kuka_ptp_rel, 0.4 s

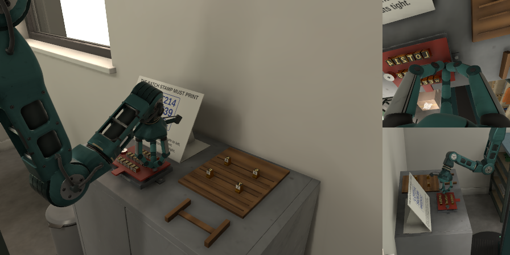R joints -19 2 117 26 -88 144, 391 159 956, 0 0 -100, -47 -88 0, 5, tips 0 -14 153, 8 5 150, -7 4 150. Torso joints 793. Base. Camera 89 -520 1426, 49 76 -43, 84 -54 0

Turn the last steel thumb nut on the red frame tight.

PTP_REL {A1 -2.42, A2 -0.51, A3 2.74, A4 -8.32, A5 1.65, A6 12.68}
GRIP(20.5)
SET_thumb({thumb_x 0.0, thumb_y -1.0, thumb_z 0.7})
SET_index({index_x 4.6, index_y 3.0, index_z 1.7})
SET_middle({middle_x -5.0, middle_y 2.3, middle_z 1.6})
